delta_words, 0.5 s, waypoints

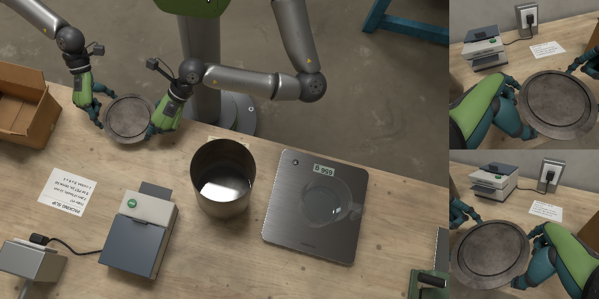R -343 1077 511, 46 87 -15, -30 -1 -95, 59, tips 10 -3 123, 11 99 124, 6 44 68, -10 41 61, -22 40 55. L -214 1077 473, -47 87 12, 26 1 97, 59, tips 9 3 123, 11 -98 124, 6 -44 73, -10 -41 65, -22 -40 58. Camera 2033, 0 94 34, 100 0 0

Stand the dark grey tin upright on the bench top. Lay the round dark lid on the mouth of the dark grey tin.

R right 5 up 26 near 8 ccw 1 tipright 1 close 15t505503501i504494502m500500504r500500503l500499503 L left 8 up 27 near 3 cw 1 tipleft 1 close 15t505496501i504508502m500500500r500500500l500500500
